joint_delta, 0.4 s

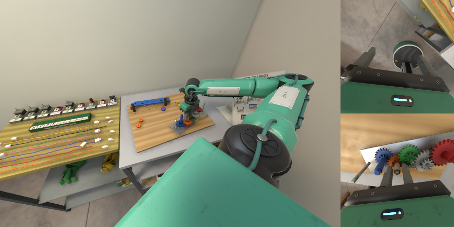R joints 88 97 -98 126 -96 81 37, 375 -487 80, 0 0 -100, -12 -99 0, 25. L joints 109 57 -95 109 104 -97 52, 534 299 267, 0 0 -100, 0 -100 0, 110. Torso joints 639. Base. Head -46 44. Camera 111 -60 584, 50 -51 -70, -72 -70 0

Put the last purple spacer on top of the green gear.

R526489555498546568505505 L500500500499500500500500 B500500500
